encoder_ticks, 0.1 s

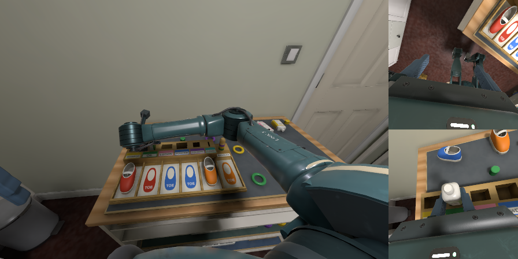R joints 81 15 -89 93 -144 93 93, 576 -45 97, 68 -21 -70, -29 -96 0, 32. L joints 119 62 -89 124 117 -104 66, 330 237 252, 0 0 -100, 0 -100 0, 110. Torso joints 331. Base. Camera 109 -37 465, 73 -35 -59, -43 -90 0
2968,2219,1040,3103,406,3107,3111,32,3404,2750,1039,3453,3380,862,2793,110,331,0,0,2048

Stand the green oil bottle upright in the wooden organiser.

2966,2219,1038,3102,403,3105,3112,26,3404,2750,1040,3454,3380,862,2793,110,331,0,0,2048
